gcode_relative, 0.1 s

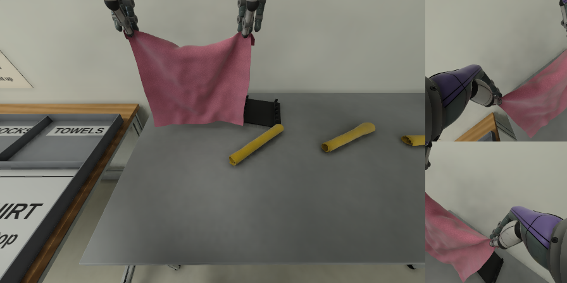R 576 -67 1183, 28 4 -96, 95 11 28, 0, tips 15 37 126, 22 50 126, 4 49 126, -13 47 122. L 578 170 1183, 27 -4 -96, -95 13 -27, 0, tips 14 -39 126, 21 -51 126, 3 -49 126, -13 -47 122. Base. Head 0 46. Camera 187 0 1242, 70 0 -72, 0 -100 0

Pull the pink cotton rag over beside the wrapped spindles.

G4 P0
